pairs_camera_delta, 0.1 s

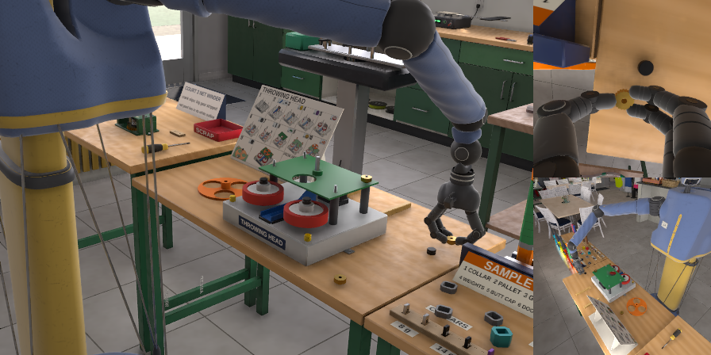R 503 176 1679, -2 93 36, -76 -25 60, 16, tips 0 -20 156, 15 19 159, -15 18 159. Base. Camera 1548, 3 -93 -36

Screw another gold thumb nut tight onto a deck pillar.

position x=-8 y=-51 z=-18 rotation rx=+0.4 ry=-3.0 rz=-1.1 grip=-15 thumb thumb_x=+0 thumb_y=+9 thumb_z=-4 index index_x=+0 index_y=-9 index_z=-4 middle middle_x=+0 middle_y=-7 middle_z=-3 | base forward=+0 left=+0 turn_left=+0.0
